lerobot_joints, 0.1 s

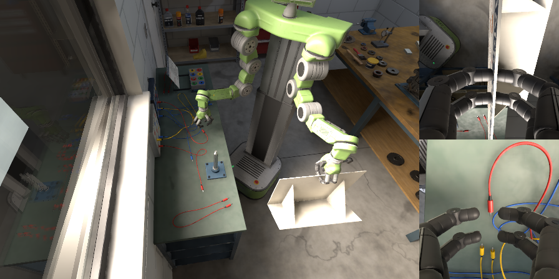R joints 20 -23 21 107 131 134 133, 334 -291 82, 0 0 -100, 93 -38 0, 23, tips 19 -19 131, 18 19 130, -18 19 130, -18 -19 131. L joints 46 -18 91 44 112 157 -68, 366 493 285, 0 1 -100, 70 72 1, 0, tips 18 13 129, 18 -2 128, -18 -2 129, -18 13 130. Torso joints 803. Base. Camera 1126 437 1250, -48 -41 -78, -64 77 -1
{"right_j1.pos": 20.4, "right_j2.pos": -23.1, "right_j3.pos": 21.3, "right_j4.pos": 107.5, "right_j5.pos": 130.6, "right_j6.pos": 133.6, "right_j7.pos": 132.5, "right_grip.pos": 18, "right_thumb_x.pos": 18.6, "right_thumb_y.pos": -19.3, "right_thumb_z.pos": 130.7, "right_index_x.pos": 18.4, "right_index_y.pos": 19.3, "right_index_z.pos": 130.4, "right_middle_x.pos": -18.4, "right_middle_y.pos": 19.1, "right_middle_z.pos": 130.5, "right_ring_x.pos": -18.4, "right_ring_y.pos": -19.2, "right_ring_z.pos": 130.5, "left_j1.pos": 46.0, "left_j2.pos": -18.2, "left_j3.pos": 90.9, "left_j4.pos": 43.8, "left_j5.pos": 112.3, "left_j6.pos": 156.7, "left_j7.pos": -67.9, "left_grip.pos": 0, "left_thumb_x.pos": 18.4, "left_thumb_y.pos": 12.5, "left_thumb_z.pos": 129.1, "left_index_x.pos": 18.4, "left_index_y.pos": -1.7, "left_index_z.pos": 128.4, "left_middle_x.pos": -18.4, "left_middle_y.pos": -1.7, "left_middle_z.pos": 128.6, "left_ring_x.pos": -18.4, "left_ring_y.pos": 12.9, "left_ring_z.pos": 129.5, "t1.pos": 803.1, "forward.pos": 0.0, "left.pos": 0.0, "turn_left.pos": 0.0}

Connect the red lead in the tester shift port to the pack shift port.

{"right_j1.pos": 20.2, "right_j2.pos": -22.8, "right_j3.pos": 20.8, "right_j4.pos": 107.3, "right_j5.pos": 131.1, "right_j6.pos": 132.8, "right_j7.pos": 133.2, "right_grip.pos": 18, "right_thumb_x.pos": 18.6, "right_thumb_y.pos": -19.8, "right_thumb_z.pos": 130.7, "right_index_x.pos": 18.4, "right_index_y.pos": 19.6, "right_index_z.pos": 130.3, "right_middle_x.pos": -18.4, "right_middle_y.pos": 19.0, "right_middle_z.pos": 130.5, "right_ring_x.pos": -18.4, "right_ring_y.pos": -19.9, "right_ring_z.pos": 130.3, "left_j1.pos": 46.0, "left_j2.pos": -18.4, "left_j3.pos": 91.0, "left_j4.pos": 44.1, "left_j5.pos": 112.3, "left_j6.pos": 156.7, "left_j7.pos": -67.9, "left_grip.pos": 0, "left_thumb_x.pos": 18.4, "left_thumb_y.pos": 1.6, "left_thumb_z.pos": 121.3, "left_index_x.pos": 18.4, "left_index_y.pos": 14.3, "left_index_z.pos": 114.5, "left_middle_x.pos": -18.4, "left_middle_y.pos": 14.8, "left_middle_z.pos": 114.1, "left_ring_x.pos": -18.4, "left_ring_y.pos": -4.1, "left_ring_z.pos": 118.9, "t1.pos": 803.1, "forward.pos": 0.0, "left.pos": 0.0, "turn_left.pos": 0.0}
